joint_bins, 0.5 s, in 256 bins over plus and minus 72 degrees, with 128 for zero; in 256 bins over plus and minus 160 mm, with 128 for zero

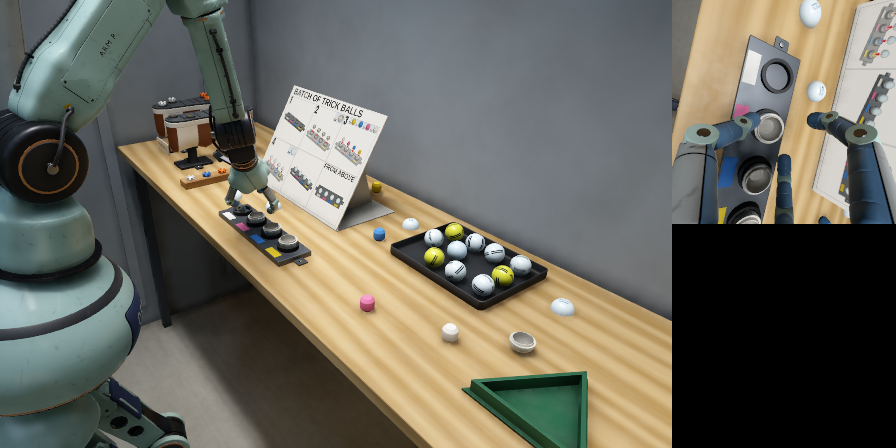R joints -28 30 130 127 18 -102, 362 294 72, 23 45 -86, 97 1 26, 61, tips 0 -39 147, 33 19 147, -33 20 147. Torso joints 286. Base. Camera 147 -823 585, 31 83 -46, 94 -35 0

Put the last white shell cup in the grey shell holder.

149 112 135 101 126 163 110 128 128 128 128 128 128 128 128 128 128 128 128 128
